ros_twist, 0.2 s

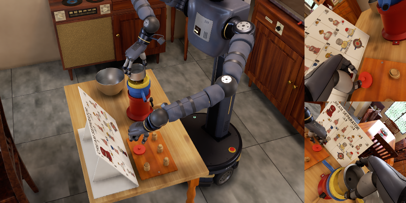R 535 18 275, -5 0 -100, 100 0 -5, 77, tips 16 2 126, 24 94 126, 6 94 125, -10 43 56, -22 42 51. L 679 248 84, -1 0 -100, -50 86 0, 11, tips 15 -29 124, 15 -65 125, 6 -44 74, -10 -40 66, -21 -39 59. Base. Camera 1229 1145 1228, -43 -62 -66, -82 57 0

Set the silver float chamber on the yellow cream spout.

right_twist: {linear: {x: -0.020, y: 0.014, z: -0.026}, angular: {x: 0.00, y: 0.02, z: 0.02}}
right_gripper: {position: 0.063}
right_thumb: {thumb_x: 0.000, thumb_y: 0.000, thumb_z: 0.000}
right_index: {index_x: 0.000, index_y: 0.000, index_z: 0.000}
right_middle: {middle_x: 0.000, middle_y: 0.000, middle_z: 0.000}
right_ring: {ring_x: 0.000, ring_y: 0.000, ring_z: 0.000}
right_little: {little_x: 0.000, little_y: 0.000, little_z: 0.000}
left_twist: {linear: {x: 0.000, y: 0.000, z: 0.000}, angular: {x: 0.00, y: 0.00, z: 0.00}}
left_gripper: {position: 0.010}
left_thumb: {thumb_x: 0.000, thumb_y: 0.000, thumb_z: 0.000}
left_index: {index_x: 0.000, index_y: 0.000, index_z: 0.000}
left_middle: {middle_x: 0.000, middle_y: 0.000, middle_z: 0.000}
left_ring: {ring_x: 0.000, ring_y: 0.000, ring_z: 0.000}
left_little: {little_x: 0.000, little_y: 0.000, little_z: 0.000}
cmd_vel: {linear: {x: 0.000, y: 0.000}, angular: {z: 0.00}}
